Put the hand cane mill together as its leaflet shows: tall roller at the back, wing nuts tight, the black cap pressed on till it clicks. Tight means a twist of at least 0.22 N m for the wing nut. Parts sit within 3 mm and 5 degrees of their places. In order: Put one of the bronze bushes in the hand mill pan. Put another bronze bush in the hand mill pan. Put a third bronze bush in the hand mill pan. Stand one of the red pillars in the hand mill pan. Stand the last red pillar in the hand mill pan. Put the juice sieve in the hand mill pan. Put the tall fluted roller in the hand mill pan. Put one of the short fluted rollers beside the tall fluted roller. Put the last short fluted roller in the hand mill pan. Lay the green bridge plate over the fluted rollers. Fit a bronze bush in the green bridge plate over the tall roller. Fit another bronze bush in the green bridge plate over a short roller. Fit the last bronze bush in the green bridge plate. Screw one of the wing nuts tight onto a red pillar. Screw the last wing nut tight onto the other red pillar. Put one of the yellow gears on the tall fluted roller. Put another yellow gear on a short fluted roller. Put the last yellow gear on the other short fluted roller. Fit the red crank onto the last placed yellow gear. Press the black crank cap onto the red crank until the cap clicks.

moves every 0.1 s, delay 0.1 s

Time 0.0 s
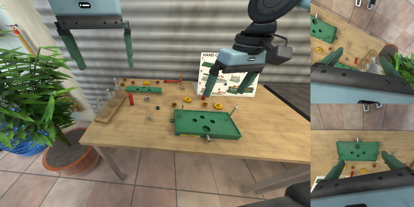C542 R552552321499600500401500483110e609491268 L465529317500600500402500482110e412496265 E491541

hold
E510500
E536500
E566500
E587500
E588500
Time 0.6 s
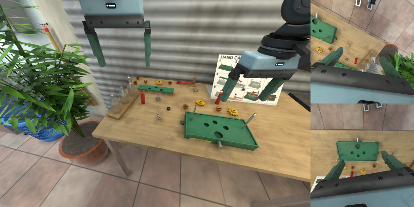C542 R571552306500600501400500505110e615491243 L486529322500600500400500505110e423496284 E504541

E566500
hold
hold
hold
hold
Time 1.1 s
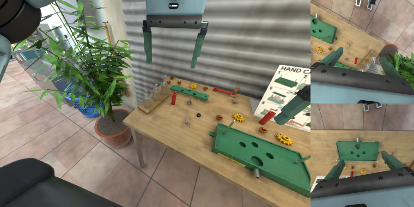C542 R587552288500600501404500528110e615491216 L507529323500600499404500527110e437496299 E517541

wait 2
R501500500500502500500
R507498501500509500500e505506501
R513496503499518500500e506507501
R518496504499526500500e501502500
R521495504500531499500e502502499
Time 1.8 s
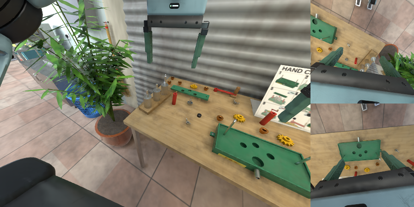C542 R591551289500600500411500546110e617493216 L507529323500600499404500527110e437496299 E517541

R522494505500533499500e505505499
R522494505500533500500
R522495505500533500500
R521494504500531499500
R516495503500524499500e501502501
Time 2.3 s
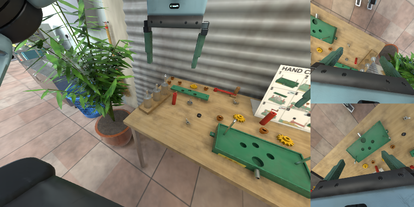C542 R604547292500600500460500592110e617493216 L507529323500600499404500527110e437496299 E517541

R511497503500517500500e505507501
R507499502500509500500e504506501
hold
hold
hold
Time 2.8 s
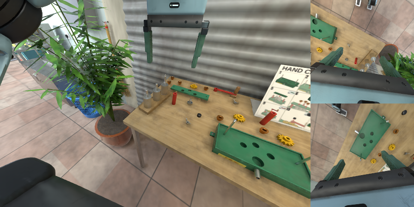C542 R607546292500600500476500597110e618495216 L507529323500600499404500527110e437496299 E517541

B502500497
B507501490
B514501479
B521501467
B528501456
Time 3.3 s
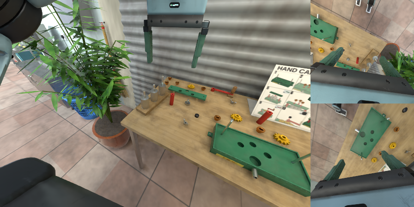C541 R607546292500600500475500597110e618495216 L508529323500600500404500527110e437496300 E517541

B534502447
B539502439
B543502433
B545501429
B547501425
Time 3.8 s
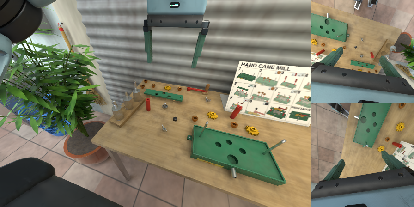C542 R607546292500600500475500597110e619495215 L507529323500600499404500527110e441496303 E517541

B549501423
B549501423
B547501426
B545501428
B542501434
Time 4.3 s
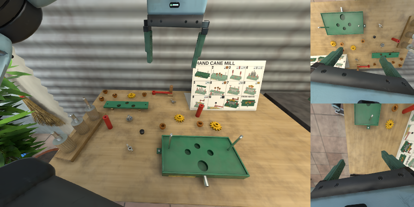C542 R607546292500600500475500597110e619495215 L507529322500600499404500527110e441496303 E517541

B537502442
B532502449
B526501459
B520501469
B512501480
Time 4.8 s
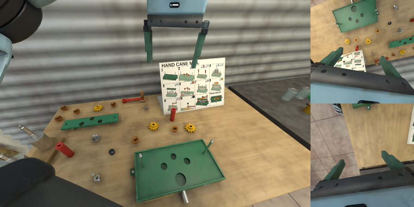C542 R607546292500600500475500597110e619495215 L507529322500600499404500527110e438496300 E517541

B505501492
hold
hold
hold
hold
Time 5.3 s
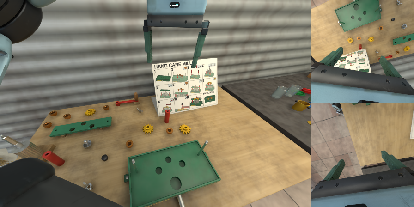C542 R607546292500600500475500597110e618495216 L507529323500600500404500527110e437496299 E517541

hold
hold
L483508503500497500460
L466517507501493500460
L452523511500491500460
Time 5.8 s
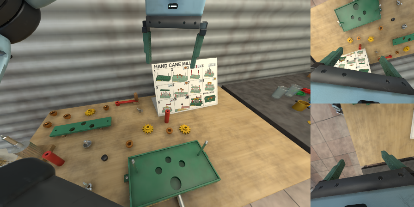C542 R607546293500600500475500597110e618495216 L500533324500600500403500522090e429498301 E517541

L445527512500489500460e446513501
L443529512500489500500e445515497
L443528512500489500500e447519495
L443528512500488500500e450521492
L443528512500489500500e453522489
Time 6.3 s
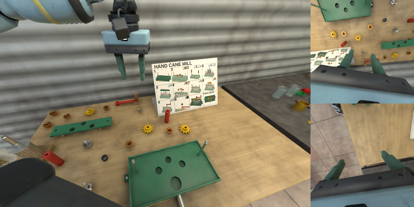C542 R607546292500600500475500597110e618495216 L472547329500600500400500504050e400507298 E517541

L443528512500489500500e455525487
L443528512499489500500e459525485
L443528512499489501500e462526483
L443528512500489501500e465525481
L443529512500488500500e468530481
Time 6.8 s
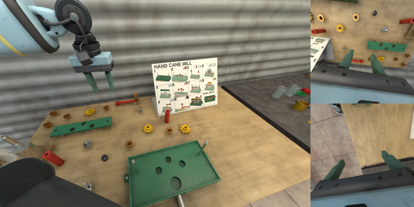C542 R607546292500600500475500597110e618495216 L437564336500600500402500480050e377521289 E517541

L444528512500488500500e471530480
L443528512500489501500
L444527512500489501500
L444528512500489500500
L443528512501489500500
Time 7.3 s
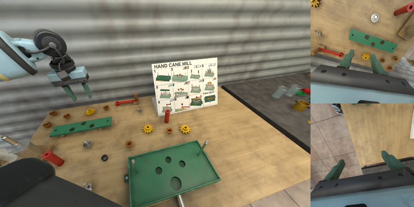C542 R607546292500600500475500597110e618495216 L409578341500600499408500461050e364536278 E517541

L443528512501489500500
L443529512500488501500
L444528513500488501500
L444528513500489500500
L444528512500489500500
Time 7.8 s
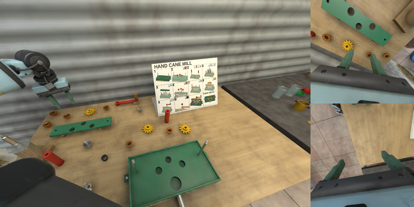C542 R607546292500600500475500597110e618495216 L377594347500600500419500442050e360542272 E517541

L443529513501489501500e502501506
L444528513501489501500e506500512
L448526513501489500500e511501519
L459524510500492500500e513502520
L474518507501495501500
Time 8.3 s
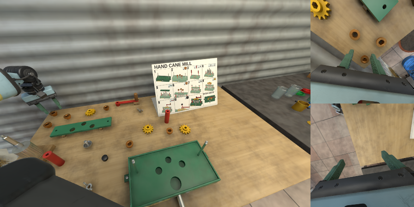C542 R607546293500600500475500597110e618495216 L347610352501600499432500426050e365544279 E517541

L489508505
hold
L501500501500500500500
L500500501
hold
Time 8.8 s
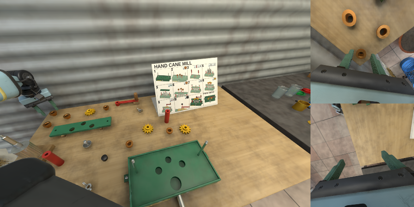C542 R607546292500600500475500597110e618494216 L342613354500600500434500424050e366544282 E517541

hold
hold
L500504503
L499509505
L499511504
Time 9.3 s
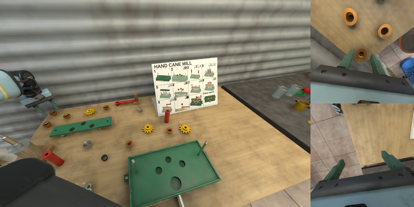C542 R607546292500600500475500597110e618494216 L342614355500600500435500424050e368545284 E517541

L500509502
L500505500
L500502500
hold
L500500501500500500460
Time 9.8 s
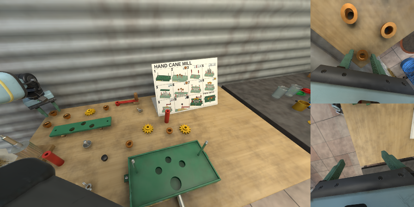C542 R607546292500600500475500597110e618494216 L341617355500600500435500424050e368546285 E517541

L500500500500500500460
L500500500500500500460
L500500500500500500467
hold
hold
L511487497
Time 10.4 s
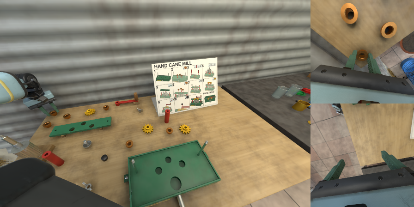C542 R607546292500600500475500597110e618494216 L341617355500600500435500424032e369546285 E517541

L523475493
L536475489
L546483486
L553490484
L558494483
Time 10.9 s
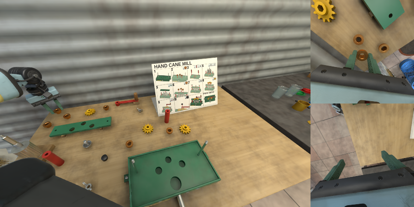C542 R607546292500600500475500597110e618494216 L362607350499600501435500424032e361543273 E517541

L563496482
L564496481
L563497481
L563497481e506494509
Re499498500 L563497481499501499500e509490515
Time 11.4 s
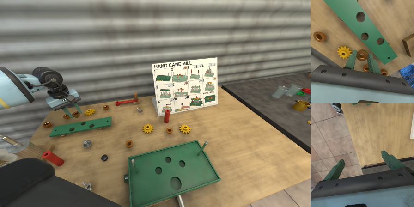C542 R607546293500600500475500597110e618495216 L397605340499600501435500424032e361543273 E517541

L564497482e513489520
L564497481e517489524
L563496481e521488527
L563497481e526488530
L563497480e530486531
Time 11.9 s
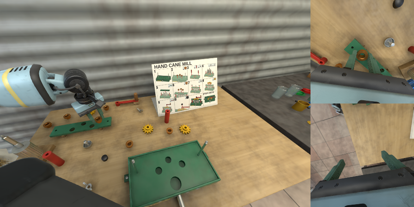C542 R607546292500600500475501597110e618494216 L432603331500600500434500425032e370536286 E517541

L562496477
L560496474500501500500
L558497471
L556496467e544487526
L554496463e545487523
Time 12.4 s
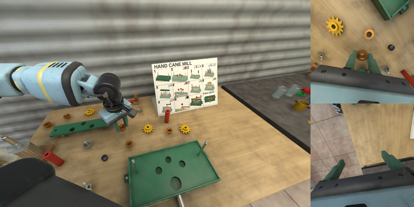C542 R607546292500600500475501597110e618494216 L468601314499600500433500426032e391529303 E517541

L552496460500500499500e549487520
L548497456e551490517
L546497454e553491514
L543499452e557491510
L540501450e558492506
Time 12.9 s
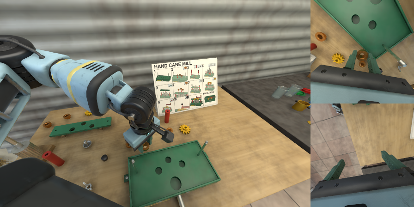C542 R607546293500600500475500597110e618494216 L492600292500600500433500425032e421523312 E517541

L529509461
L514520482
L504520496
L500509501
hold
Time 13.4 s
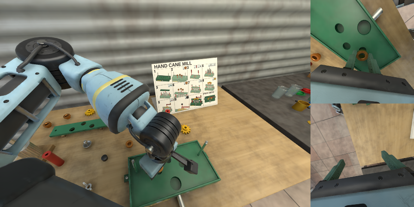C542 R607546292500600500475500597110e618494216 L501606282500600500433500425032e435526314 E517541

hold
L500500500500501500500
L500500500
hold
hold
hold
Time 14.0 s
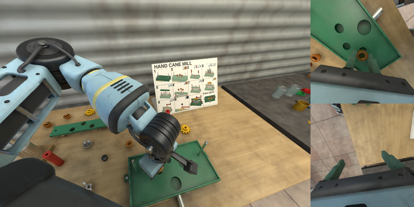C542 R607546292500600500475500597110e618494216 L500606282500600500433500426032e435526314 E517541

hold
L501502499
L501504497
L501504498
L501503499
L500503500
